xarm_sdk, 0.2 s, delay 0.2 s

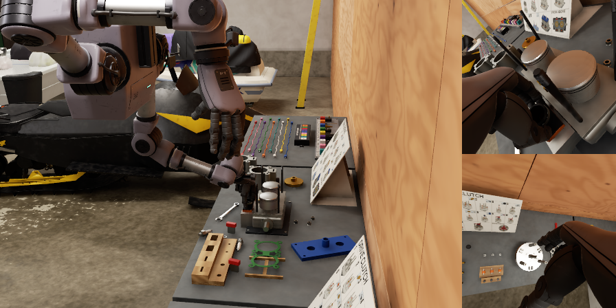R 377 -456 1452, -40 23 -89, 71 -54 -46, 96, tips 15 -12 123, 26 105 124, 5 106 125, -16 106 122, -40 102 103. L 322 441 889, 2 -2 -100, -27 -96 2, 30, tips 14 -24 124, 22 -69 126, 5 -69 125, -12 -43 55, -28 -40 50. Base. Camera 567 -1413 1753, -15 93 -33, 99 16 -2
right.set_servo_cartesian([376.7, -455.9, 1452.0, -152.7, 2.8, 54.2])
right.set_gripper_position(850)
right.move_thumb(15.1, -12.1, 123.1)
right.move_index(25.9, 105.4, 124.4)
right.move_middle(5.0, 106.3, 125.3)
right.move_ring(-16.1, 106.2, 121.7)
right.move_little(-39.7, 102.0, 103.2)
left.set_servo_cartesian([322.1, 441.4, 889.4, 178.9, -1.5, -15.4])
left.set_gripper_position(263)
left.move_thumb(13.9, -24.0, 124.2)
left.move_index(22.4, -68.7, 125.7)
left.move_middle(5.0, -68.8, 125.2)
left.move_ring(-11.8, -43.2, 55.5)
left.move_little(-27.8, -40.5, 50.4)
base.move(0.0, 0.0, 0.0)

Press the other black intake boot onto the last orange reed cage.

right.set_servo_cartesian([376.6, -456.0, 1451.6, -152.7, 2.8, 54.3])
right.move_thumb(15.0, -12.0, 123.1)
left.set_servo_cartesian([322.0, 441.1, 888.4, 178.8, -1.5, -15.4])
left.set_gripper_position(442)
left.move_thumb(14.9, -14.9, 123.9)
left.move_index(23.6, -80.4, 124.6)
left.move_middle(5.0, -81.6, 125.1)
left.move_ring(-11.8, -42.2, 60.5)
left.move_little(-27.8, -39.5, 54.4)
base.move(0.0, 0.2, 0.0)
